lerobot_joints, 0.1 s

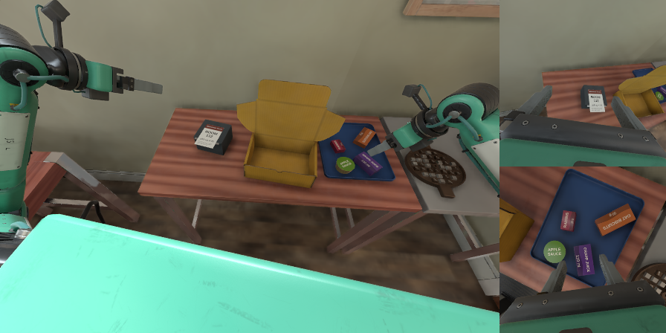R joints 48 54 -39 113 -107 91 1, 578 -290 96, 26 24 -94, 68 -73 0, 60. L joints 18 58 17 135 -107 87 25, 496 365 265, 74 -29 -61, -28 -95 12, 110. Torso joints 438. Base. Camera 125 15 532, 57 12 -81, 20 -98 0
{"right_j1.pos": 47.9, "right_j2.pos": 54.3, "right_j3.pos": -38.6, "right_j4.pos": 112.6, "right_j5.pos": -107.4, "right_j6.pos": 91.0, "right_j7.pos": 1.2, "right_grip.pos": 55, "left_j1.pos": 17.8, "left_j2.pos": 58.3, "left_j3.pos": 17.4, "left_j4.pos": 135.0, "left_j5.pos": -107.1, "left_j6.pos": 87.2, "left_j7.pos": 25.2, "left_grip.pos": 100, "t1.pos": 437.5, "forward.pos": 0.0, "left.pos": 0.0, "turn_left.pos": 0.0}

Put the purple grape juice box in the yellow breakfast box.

{"right_j1.pos": 46.9, "right_j2.pos": 54.4, "right_j3.pos": -38.9, "right_j4.pos": 112.5, "right_j5.pos": -108.0, "right_j6.pos": 90.0, "right_j7.pos": 0.9, "right_grip.pos": 52, "left_j1.pos": 17.9, "left_j2.pos": 58.3, "left_j3.pos": 17.4, "left_j4.pos": 135.0, "left_j5.pos": -107.1, "left_j6.pos": 87.2, "left_j7.pos": 25.2, "left_grip.pos": 100, "t1.pos": 437.4, "forward.pos": 0.0, "left.pos": -0.1, "turn_left.pos": 0.0}
